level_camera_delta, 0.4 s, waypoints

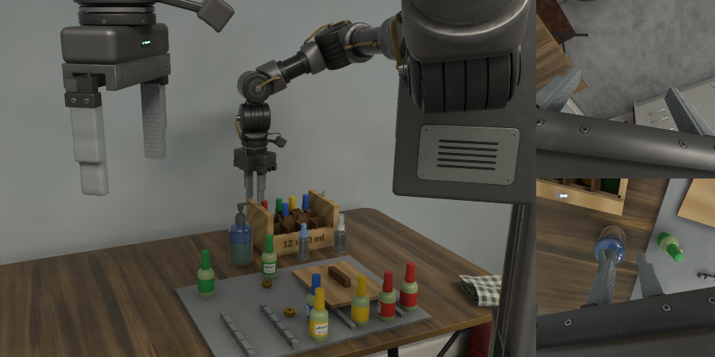R -33 493 1456, 0 100 0, 76 -1 -65, 29. L -128 141 512, 0 100 0, -23 0 -97, 110. Base. Camera 1441, 0 29 96, 100 0 0

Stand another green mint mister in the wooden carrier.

R420502366500536500500 L500500500 B500500500
